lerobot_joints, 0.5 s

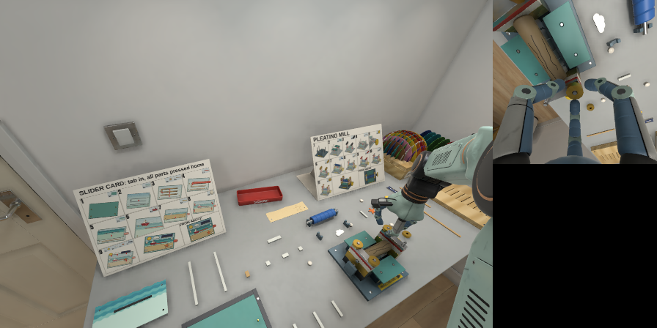R joints 38 21 98 7 53 -4, 381 -305 128, 0 0 -100, 78 -62 0, 36, tips 0 -26 146, 22 13 147, -22 13 146. Torso joints 227. Base. Camera 62 201 668, 79 -8 -60, -10 -100 0
{"j1.pos": 38.1, "j2.pos": 21.4, "j3.pos": 98.0, "j4.pos": 7.4, "j5.pos": 52.9, "j6.pos": -3.6, "grip.pos": 25, "thumb_x.pos": 0.0, "thumb_y.pos": -25.8, "thumb_z.pos": 146.4, "index_x.pos": 22.4, "index_y.pos": 13.1, "index_z.pos": 146.6, "middle_x.pos": -22.3, "middle_y.pos": 12.9, "middle_z.pos": 146.4, "t1.pos": 226.5, "forward.pos": 0.0, "left.pos": 0.0, "turn_left.pos": 0.0}

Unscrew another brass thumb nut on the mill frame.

{"j1.pos": 38.2, "j2.pos": 21.3, "j3.pos": 98.0, "j4.pos": 7.8, "j5.pos": 52.8, "j6.pos": 57.4, "grip.pos": 25, "thumb_x.pos": 0.0, "thumb_y.pos": -26.5, "thumb_z.pos": 146.5, "index_x.pos": 22.6, "index_y.pos": 13.1, "index_z.pos": 146.5, "middle_x.pos": -23.0, "middle_y.pos": 13.2, "middle_z.pos": 146.5, "t1.pos": 226.5, "forward.pos": -0.1, "left.pos": 0.1, "turn_left.pos": 0.0}
